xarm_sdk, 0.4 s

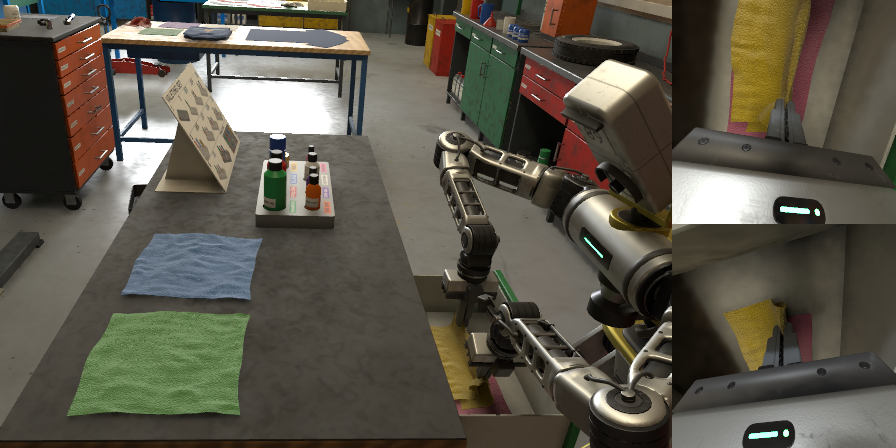R 295 -115 715, 1 0 -100, -100 0 -1, 2. L 297 56 717, 1 -40 -92, -100 0 -1, 2. Base. Camera 685 892 1474, -8 -89 -46, -100 6 6
right.set_servo_cartesian([294.7, -114.9, 714.7, -179.3, 0.0, -90.0])
right.set_gripper_position(18)
left.set_servo_cartesian([296.6, 56.1, 717.1, -179.4, -23.6, -90.0])
left.set_gripper_position(16)
base.move(0.0, 0.0, 0.0)

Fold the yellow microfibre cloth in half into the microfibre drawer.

right.set_servo_cartesian([279.0, -114.7, 702.3, -179.9, -0.2, -90.0])
right.set_gripper_position(32)
left.set_servo_cartesian([279.8, 56.4, 704.7, -179.7, -23.5, -89.9])
left.set_gripper_position(27)
base.move(0.2, 0.1, 0.0)
